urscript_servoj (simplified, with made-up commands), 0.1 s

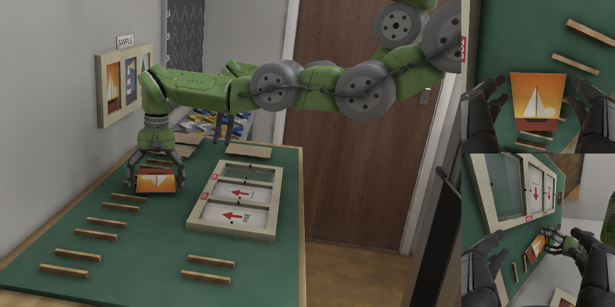R joints 27 10 69 12 118 -150 -43, 533 -217 139, 0 86 -52, 0 52 86, 107, tips 18 -61 147, 18 61 147, -18 61 146, -18 -61 146. L joints -18 50 23 16 34 -107 -109, 657 7 46, 0 0 -100, 95 32 0, 105, tips 18 61 147, 18 -61 146, -18 -61 146, -18 61 147. Torso joints 761. Base. Camera 352 924 489, 12 -93 -35, -99 -15 7
right: servoj([0.4788, 0.1690, 1.2072, 0.2078, 2.0539, -2.6142, -0.7471])
right: rq_move(39)
right: set_thumb([0.018, -0.061, 0.147])
right: set_index([0.018, 0.061, 0.147])
right: set_middle([-0.018, 0.061, 0.146])
right: set_ring([-0.018, -0.061, 0.146])
left: servoj([-0.3180, 0.8677, 0.3981, 0.2832, 0.6004, -1.8747, -1.8974])
left: rq_move(42)
left: set_thumb([0.018, 0.061, 0.147])
left: set_index([0.018, -0.061, 0.146])
left: set_middle([-0.018, -0.061, 0.146])
left: set_ring([-0.018, 0.061, 0.147])
set_torso([0.761])
set_base([0.000, 0.000, 0.0000])

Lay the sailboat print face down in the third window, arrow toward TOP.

right: rq_move(38)
right: set_index([0.018, 0.062, 0.147])
left: servoj([-0.3197, 0.8816, 0.3536, 0.2885, 0.5828, -1.8374, -1.9197])
left: rq_move(41)
left: set_index([0.018, -0.060, 0.146])
set_base([0.000, 0.000, -0.0001])
